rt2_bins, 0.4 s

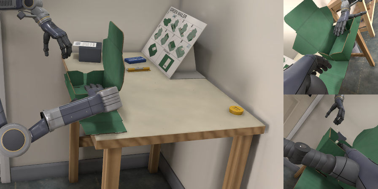R 498 -139 798, 10 44 -89, 9 89 45, 96, tips 122 2 32, 27 144 97, 4 154 102, -17 145 97, -46 118 89. L 440 195 908, 6 -10 -99, -60 79 -12, 81, tips 15 1 124, 21 -94 125, 4 -95 125, -13 -95 121, -27 -92 108. Base. Camera 100 -1253 1389, 43 81 -40, 90 -43 9

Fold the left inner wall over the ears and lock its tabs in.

0 128 128 128 128 128 128 0 128 128 128 128 128 128 128 128 128 128 128 128 136 135 121 125 157 129 123 124 101 40 128 128 128 128 128 128 128 128 128 128 128 128 128 128 128 128 128 128
